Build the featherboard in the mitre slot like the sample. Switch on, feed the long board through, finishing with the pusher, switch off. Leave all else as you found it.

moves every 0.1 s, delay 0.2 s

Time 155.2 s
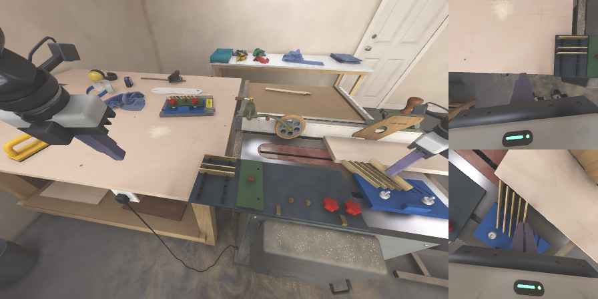C544 R646608330497600508593500537003e636544251 L438572315500595531600499500000e374534262 E500544

R501501497
R500501498499500500500
R500502499498500500500
R500504500497500499500
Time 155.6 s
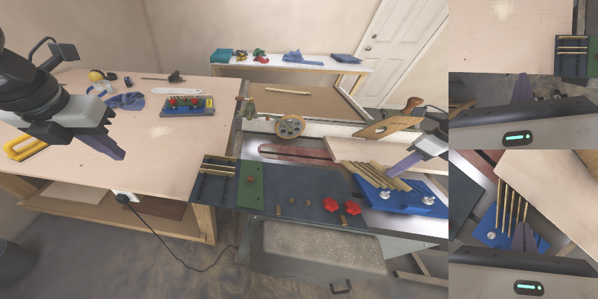C544 R646609330497600508593500537003e636544250 L438572315500595531600499500000e374534262 E500544

R500506500496500498500
R499507500496500498500
R499506500496500499500
R499505500
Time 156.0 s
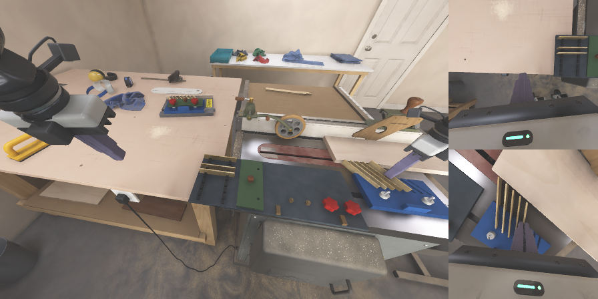C544 R646611330499600504593500537003e635545253 L438572315500595531600499500000e374534262 E500544

hold
hold
hold
hold
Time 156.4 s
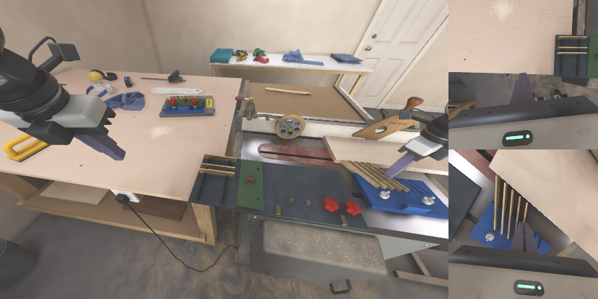C544 R646613330500600500593500537003e634546255 L438572315500595531600499500000e374534262 E500544

R500501500500500500510
R500501500500500500507
hold
hold
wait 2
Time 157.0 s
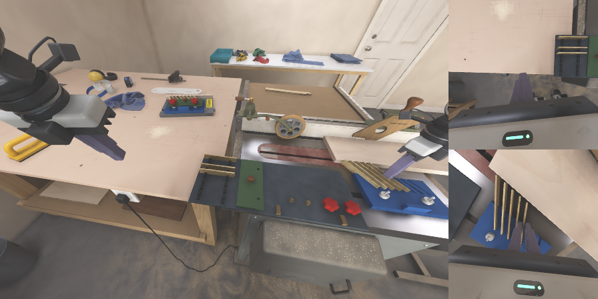C544 R646613330500600500593500537009e634546255 L438572315500595531600499500000e374534262 E500544

R500492500
R500479500
R500477500
hold
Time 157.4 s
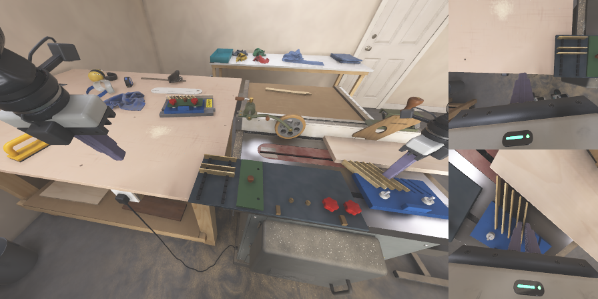C544 R646611330500600500593500537009e634545255 L438572315500595531600499500000e374534262 E500544

R500498500
hold
hold
R494487501500499500506
R486476502500498500500
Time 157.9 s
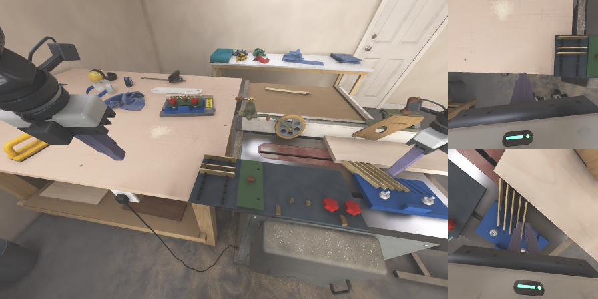C544 R646606330500600500593500537009e634544255 L438572315500595531600499500000e374534262 E500544

R470479505500494500500
R454490507500491500500
R444497508500489500500
R440500509499488500500e493499515
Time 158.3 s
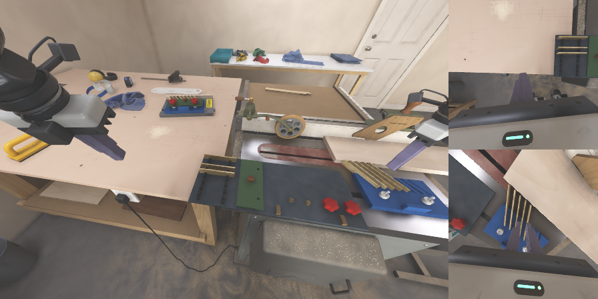C544 R639599331500600500591499541015e634543256 L438572315500595531600499500000e374534262 E500544

R439501509499487501500e490499520
R439500509500487501500e489501520
R439500508500488501500e486503523
R439500509500488501500e483501526
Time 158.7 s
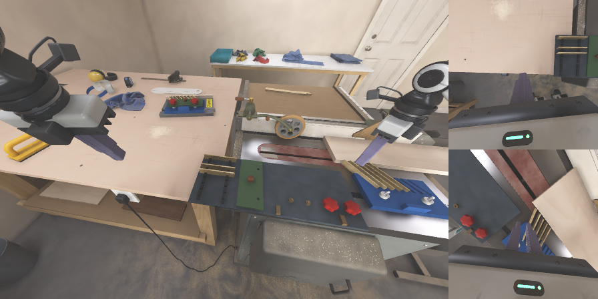C544 R614598334501600500582499557015e631543262 L438572315500595531600499500000e374534262 E500544

R439501509500488500500
R439500509500488500500
R439500509500488501500
R440500509500488501500
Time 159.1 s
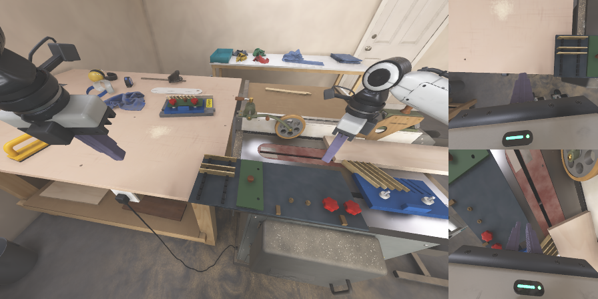C544 R587598338501600500570499571015e623543274 L438572315500595531600500500000e374534262 E500544

R440500509500488500500
R439500509500488500500e461497529
R439500509500488501500e460494526
R439500509500487501500
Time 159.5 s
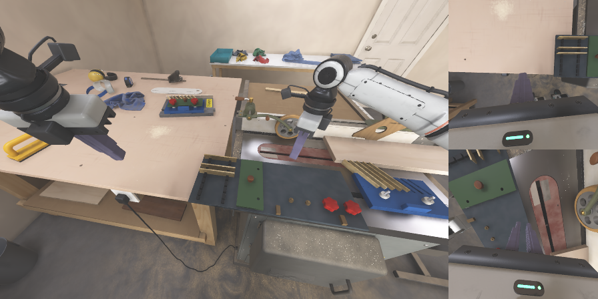C544 R560598342501600500556500583015e609544287 L438572315500595531600500501000e374534262 E500544

R440500509500487500500
R439499509501488500500
R439500509501488501500
R440501509501488501500
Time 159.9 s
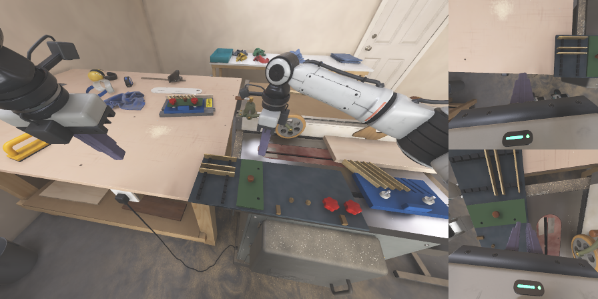C544 R536598345501600499541500591015e589542298 L438571315500595531600500501000e375534262 E500544

R444501508501489501500
R451502507501490500500
R469508505501494500500
R487513503
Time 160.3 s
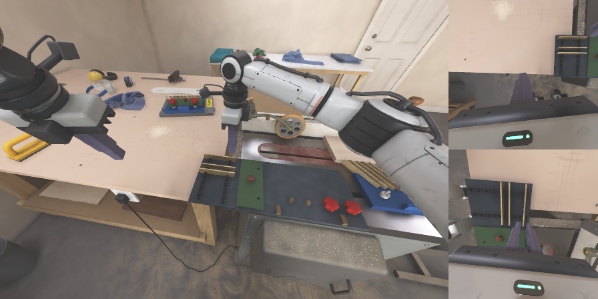C544 R507598349500600499522500598015e565541303 L438572315500595531600500501000e375534262 E500544

R498511502500499501500e499502500
hold
hold
hold
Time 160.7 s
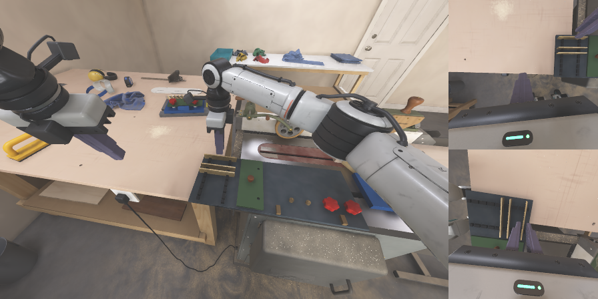C544 R498602351500600500516500599015e555542302 L438572315500595531600499500000e374534262 E500544

hold
hold
hold
R500509500
R500518500
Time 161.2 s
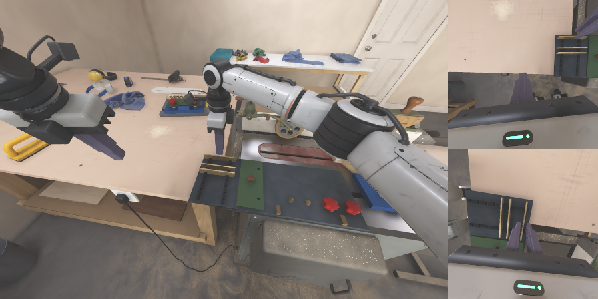C544 R498602351500600500516500599015e555542303 L438572315500595531600499500000e374534262 E500544

R500521501500501500500
R500517501
R499510500
R499503500501500500500
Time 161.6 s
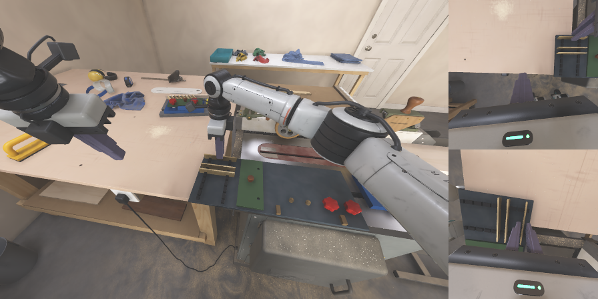C544 R498609351500600500516500599015e556545302 L438572315500595531600499500000e374534262 E500544

hold
hold
R501500500500500500485
hold
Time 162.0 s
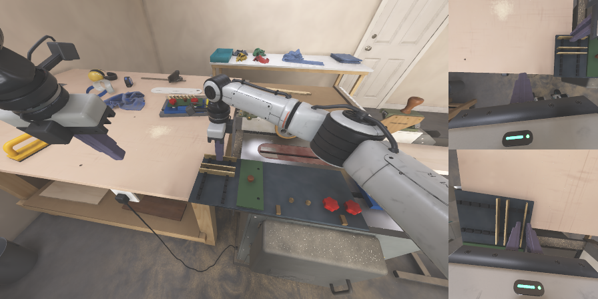C544 R498611351500600501517499599015e556547302 L438572315500595531600499500000e374534262 E500544

hold
hold
R500498500
R500486500
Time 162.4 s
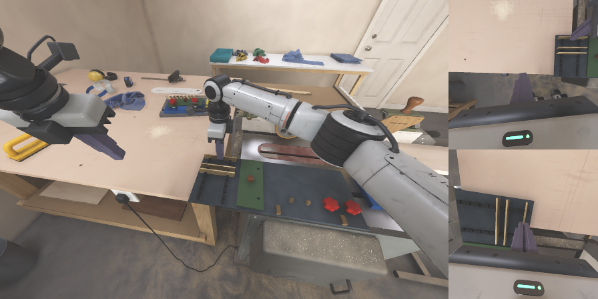C544 R498611351500600501516499599003e556547302 L438572315500595531600499500000e374534262 E500544

R504474499
R518475497500503500500
R536484495499507500500
R552492493499510500500e553498497
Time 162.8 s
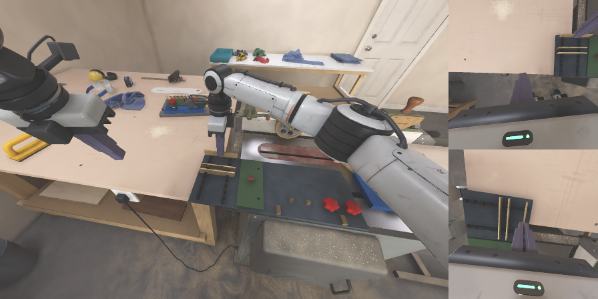C544 R499605351500600501516499599003e557544303 L438572315500595531600499500000e375534262 E500544

R561498491499512500500e560502492
R565500490499513500500e560503487
R565501490499513500500e557504482
R565501490499513500500e552503479
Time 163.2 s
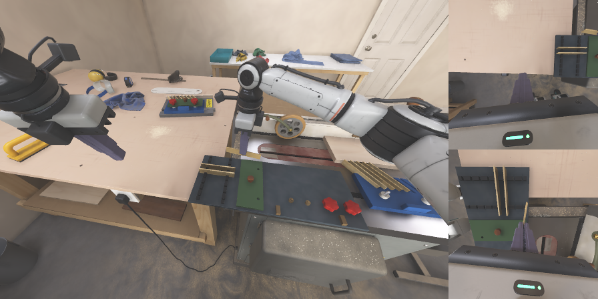C544 R520601348500600501530499595003e578544301 L438572315501595531600499500000e374534262 E500544

R565500490499512499500e549501475
R565500490499512499500e545499473
R565500491500513500500
R565499491500513500500
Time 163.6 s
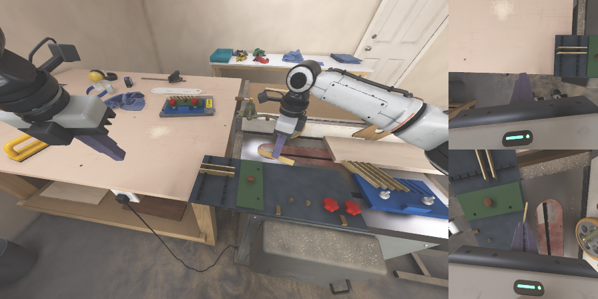C544 R552601343500600501550500587003e602544292 L438572315500595531600499500000e374534262 E500544

R565500490499512499500
R564501490499512499500
R564500491500513500500
R565500491500513500500e522496470
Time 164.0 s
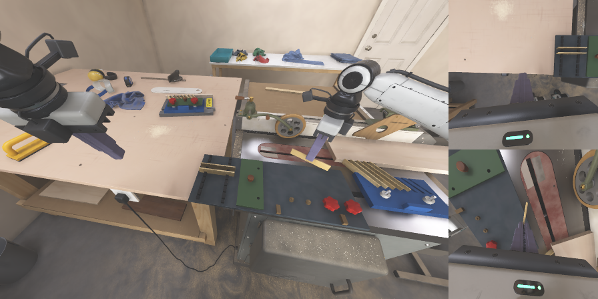C544 R580600339500600500566500575003e619544278 L438571315501595531600499500000e375534262 E500544

R565500490500513499500e518494473
R565500490500512499500
R565501491500512499500
R565500491500513500500
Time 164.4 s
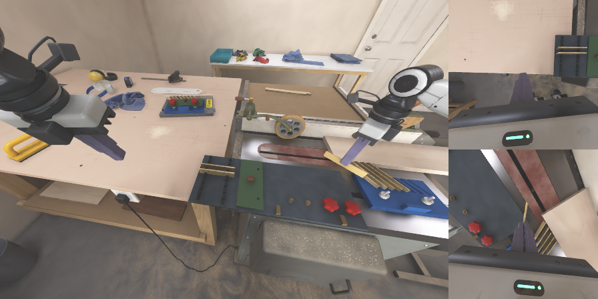C544 R605601335500600500578500563003e630544265 L438572315500595531600499500000e374534262 E500544

R564500491500513500500
R561500491500512499500
R555501492500511498500
R537507495500507499500
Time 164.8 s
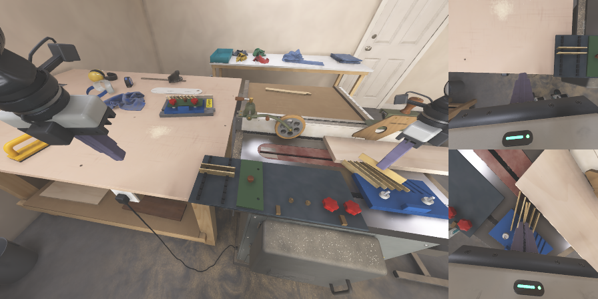C544 R637601331499600500589501545003e634544257 L438572315500595531600499500000e374534262 E500544

R517513498500503499500
R505510501
R501504501
hold
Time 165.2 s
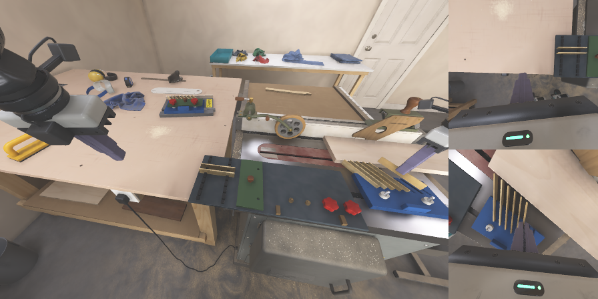C544 R651605329500600500593500536003e634544256 L438572315500595531600499500000e374534262 E500544

R499500500
hold
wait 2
R500502501503500501500
R500504501505500502500
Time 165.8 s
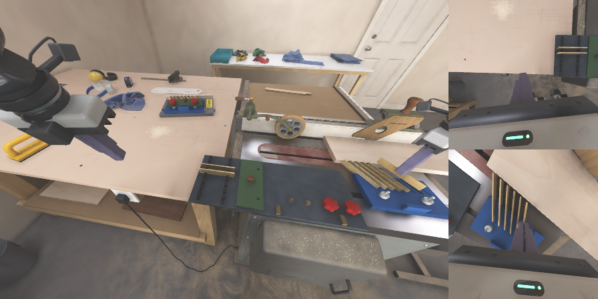C544 R651605329500600500593500536003e634544256 L438572315500595531600499500000e374534262 E500544

R500504500505500502500
R499504501504500502500
R500505501
R500506500501500501500
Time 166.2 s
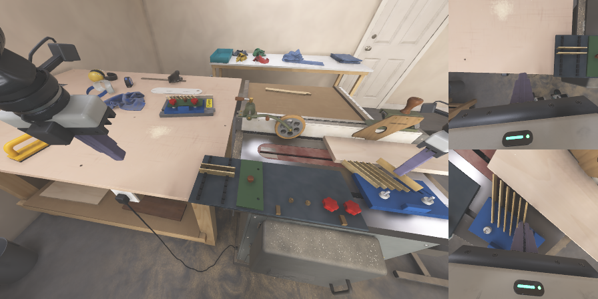C544 R651606329498600505593500537003e635545252 L438572315500595531600499500000e374534262 E500544

R500505500
R500504499
R500503498
R501501497
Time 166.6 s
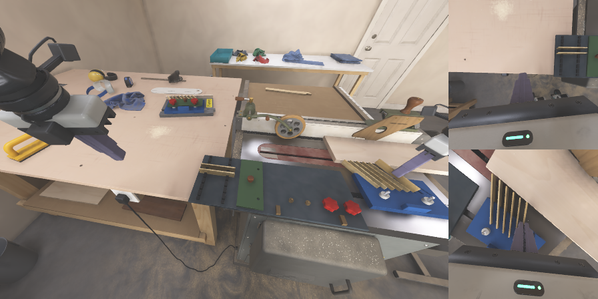C544 R651609329497600508593500536003e636545251 L438572315500595531600499500000e374534262 E500544

R500501498499500500500
R500501499498500499500
R500504499497500499500
R500506499496500499500
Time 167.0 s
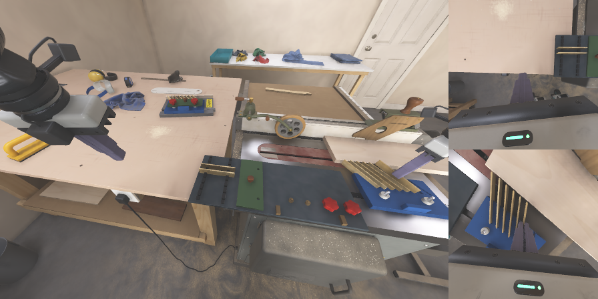C544 R651609329497600507593500537003e636545250 L438572315500595531600499500000e374534262 E500544

R499507500496500499500
R499507500496500499500
R499505500e498499506
Re500496503
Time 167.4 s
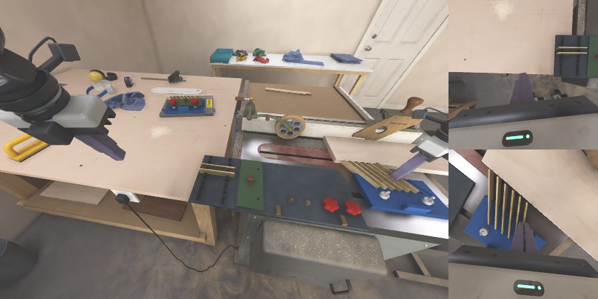C544 R651612329499600502593500537003e635546254 L438572315500595531600499500000e374534262 E500544

R499501500
hold
hold
R499501500500500500510
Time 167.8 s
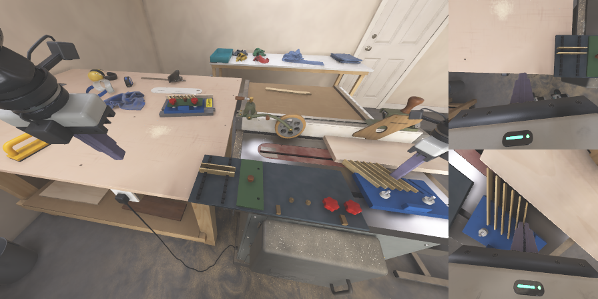C544 R651612329500600501593500537003e634545255 L438571315500595531600499500000e375534262 E500544

R499501500500500500507
hold
hold
R499498499
R499486499
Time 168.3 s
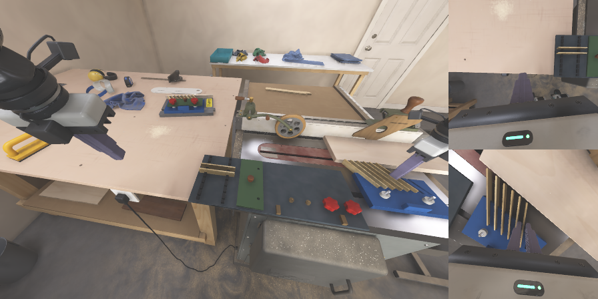C544 R651612329501600501593499537012e634545255 L438571315500595531600499500000e375534262 E500544

R500474500
R500480500
hold
hold
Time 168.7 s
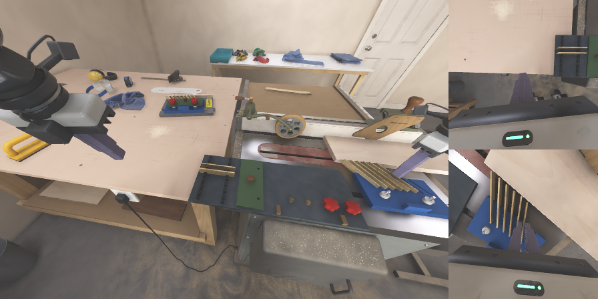C544 R651608329500600501593500537009e634543255 L438571315500595531600499500000e374534262 E500544

hold
R494487500500499500506
R485476500500498500500
R467480501500494500500
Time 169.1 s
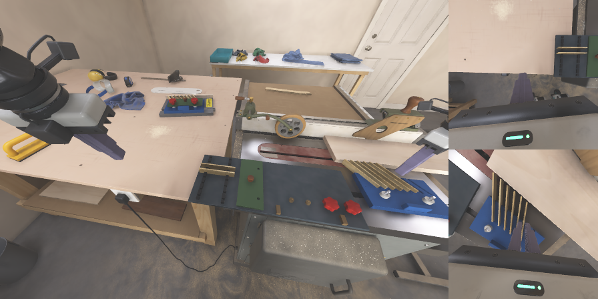C544 R651605329500600501593500537009e634543255 L438571315500595531600499500000e374534262 E500544

R449491502499490500500
R440498502499488500500
R437500502500488501500
R436500502500488501500
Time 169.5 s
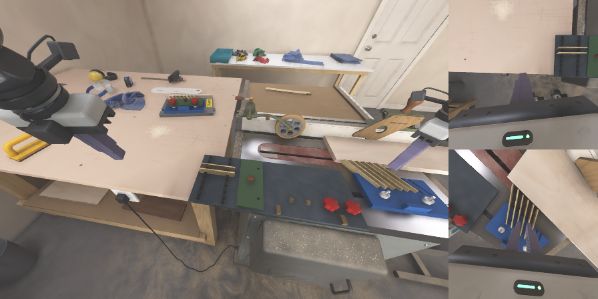C544 R637597329500600500589499545015e635542255 L438571315500595531600499500000e375534262 E500544

R435500502500488501500e493499516
R435500502500487501500
R436500502500487501500
R436501502499488501500
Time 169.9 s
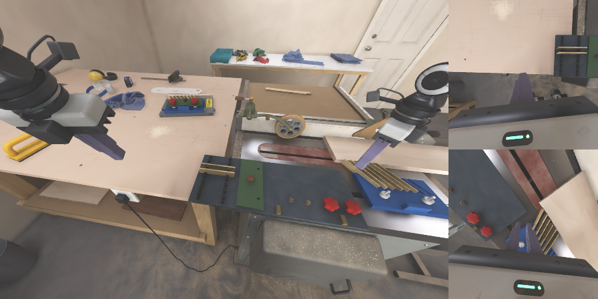C544 R610597330500600501580499560015e633543259 L438572315500595531600499500000e374534262 E500544

R436500503499488500500
R436500502500488500500e477500531
R436500502500488501500e474498531
R437500502500488501500
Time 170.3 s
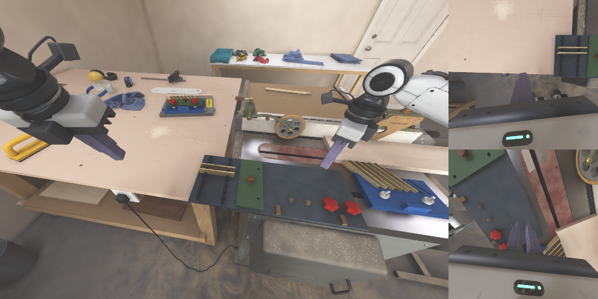C544 R581598331501600500567499575015e625544272 L438572315500595531600500500000e374534262 E500544

R437500502500488501500
R437499503500488501500
R436499503500488500500
R436500502500488500500
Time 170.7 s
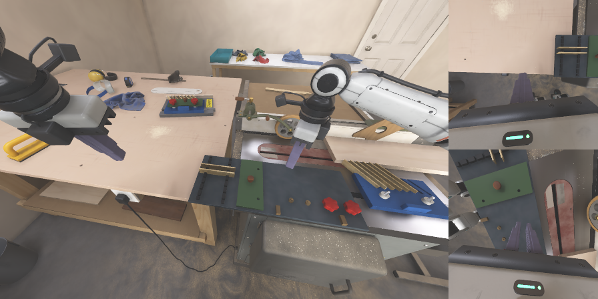C544 R553598332500600500552500586015e611544286 L438572315500595531600500500000e374534262 E500544

R437500502501488501500e452495523
R437500502501487501500
R437500502500487501500
R440500502500489501500
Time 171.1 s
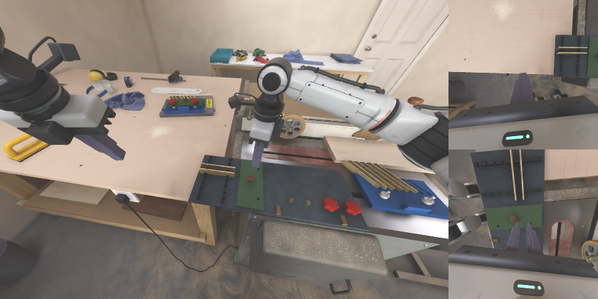C544 R525597332500600500535500594015e591543298 L438572315500595531600500501000e375534262 E500544

R448502502501490500500
R467508502501493500500
R485514501
R496511501
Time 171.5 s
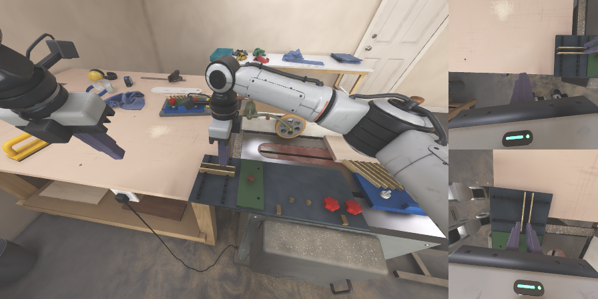C544 R500597333501600500518500598015e567542303 L438571315500595531600500501000e375534262 E500544

hold
R501500500
hold
hold
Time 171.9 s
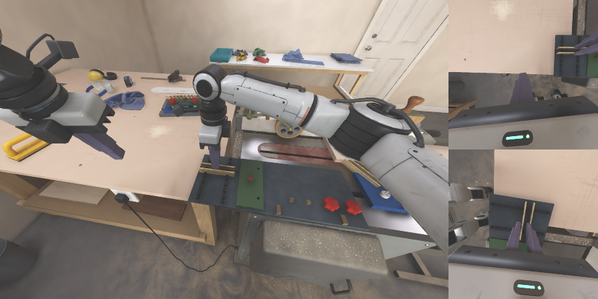C544 R495601333500600500516500599015e563543303 L438571315500595531600499500000e375534262 E500544

hold
hold
R500510500
R499519500
R499522499e502507499
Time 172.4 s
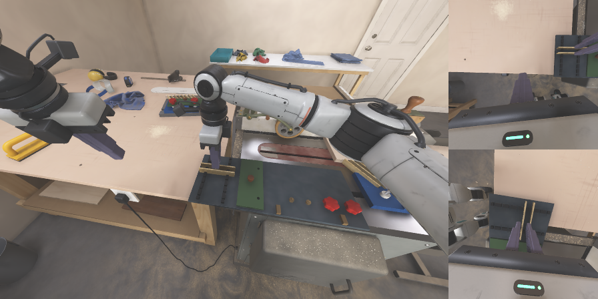C544 R496601333500600500516500599015e564544303 L438571315500595531600499500000e375534262 E500544

R500520499
R500512500
hold
hold
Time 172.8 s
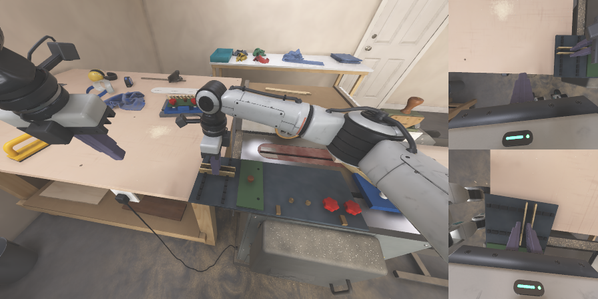C544 R495610333500600500516500599015e564548303 L438572315500595531600499500000e374534262 E500544

hold
hold
R500500500500500500485
hold
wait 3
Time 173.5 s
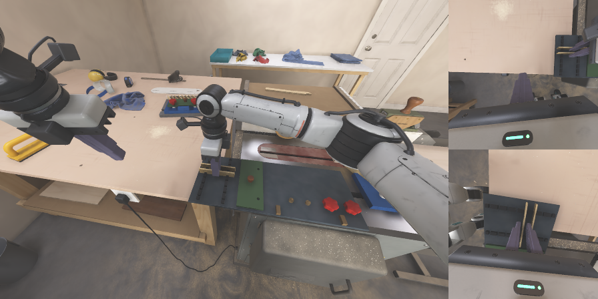C544 R495611333500600500516500599015e564548303 L438572315500595531600499500000e374534262 E500544

hold
R500498500
R500486500
R503475500
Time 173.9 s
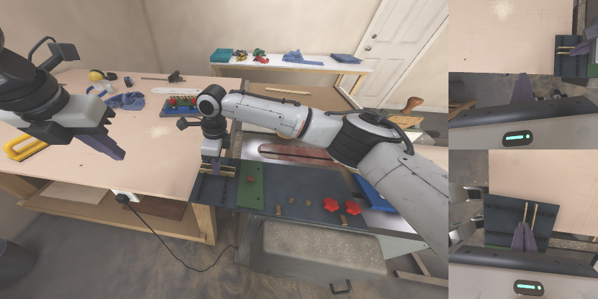C544 R495611333500600500516500599003e564548303 L438572315500595531600499500000e374534262 E500544

R517476499499503500500
R533483499499506500500
R549492498500509500500
R559498498500511500500
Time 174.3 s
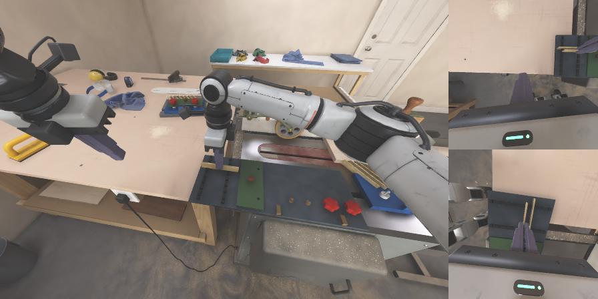C544 R500602333500600500519500598003e567545303 L438572315501595531600499500000e375534262 E500544

R563500498499512500500e554501485
R563500498499512500500e552498481
R563500498499512499500
R563501498499511499500
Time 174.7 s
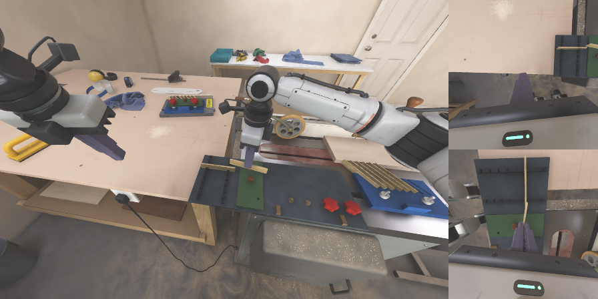C544 R526601332499600501535500594003e589545298 L438572315501595531600499500000e374534262 E500544

R563500498499511499500
R563500498500512500500
R563501498500512500500
R563501498500511499500e532496467
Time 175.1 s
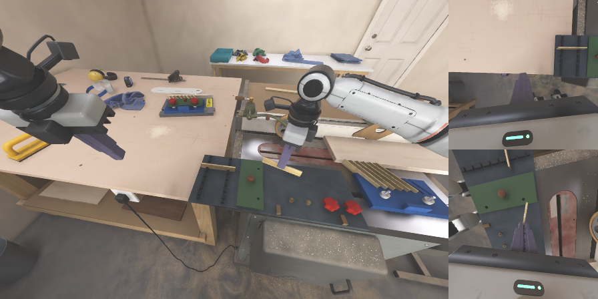C544 R550601332499600500549500587003e610545287 L438571315501595531600499500000e374534262 E500544

R563500498500511499500
R563500498500512499500
R563500498499512500500
R563500499499512500500
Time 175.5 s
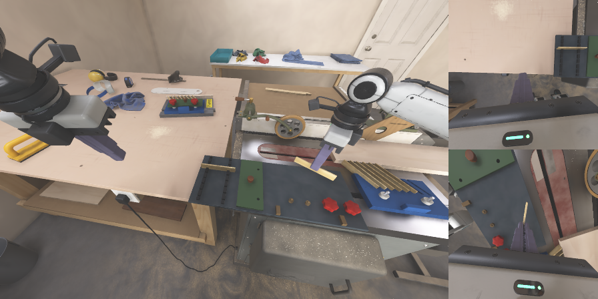C544 R582602331499600500565500576003e625545272 L438572315500595531600499500000e374534262 E500544

R563500499500511499500
R563500498501511499500
R563500498500512499500
R563500498500512499500
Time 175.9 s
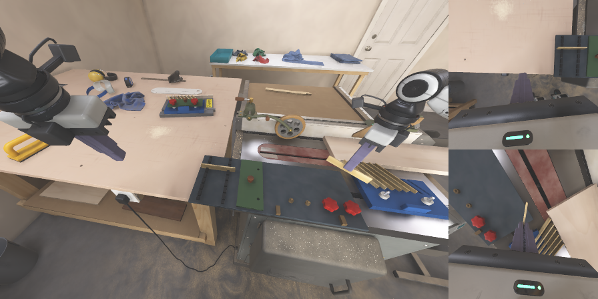C544 R609602330499600500578501563003e632545260 L438572315500595531600499500000e374534262 E500544

R562500499500512499500
R562500499500511499500e501496498
R560500498500511499500e499496503
R553501499501510499500e498496506
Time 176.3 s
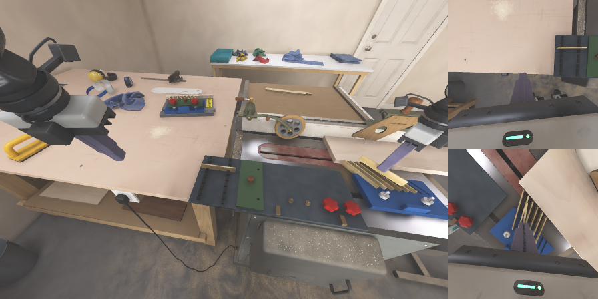C544 R637602329499600499588501548003e634544255 L438572315500595531600499500000e374534262 E500544

R534508500500506498500e497499506
R515513501500503498500e498503503
R504510501
R501503501
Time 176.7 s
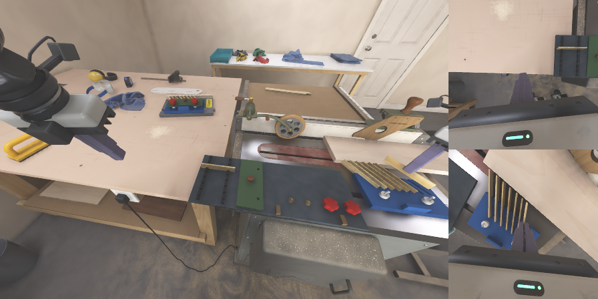C544 R655603329499600500593501537003e633542257 L438572315500595531600499500000e374534262 E500544

hold
hold
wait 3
R500502500502500501500
R500504500505500502500
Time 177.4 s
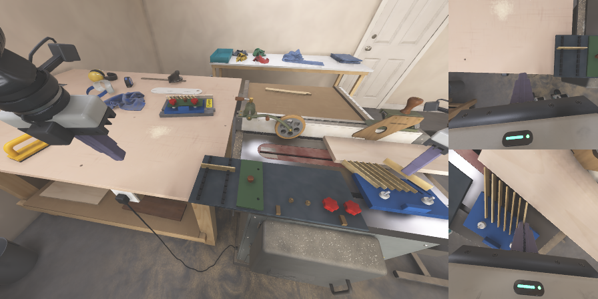C544 R657605329500600500593500536003e633544258 L438572315500595531600499500000e374534262 E500544

R500504499506500502500
R500503499505500502500
R500504500
R500506501
